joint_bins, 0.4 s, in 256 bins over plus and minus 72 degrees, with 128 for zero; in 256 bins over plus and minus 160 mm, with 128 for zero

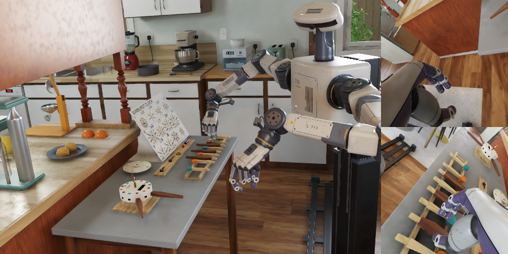R joints 71 101 -108 77 147 -60 -109, 293 -613 868, 0 0 -100, 56 83 0, 33, tips 15 23 125, 24 70 126, 6 71 126, -10 40 66, -22 39 60. L joints 69 70 -70 127 53 -74 59, 502 271 1018, 0 0 -100, -100 -1 0, 32, tips 15 -24 124, 24 -70 125, 6 -70 125, -10 -40 66, -21 -39 59. Torso joints 729. Base. Camera 971 1362 1593, -26 -92 -30, -95 29 -8

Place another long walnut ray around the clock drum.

127 124 123 124 133 131 123 88 128 128 128 128 128 128 128 128 128 128 128 128 128 128 128 128 128 128 128 128 128 128 85 128 128 128 128 128 128 128 128 128 128 128 128 128 128 128 128 128 128 128
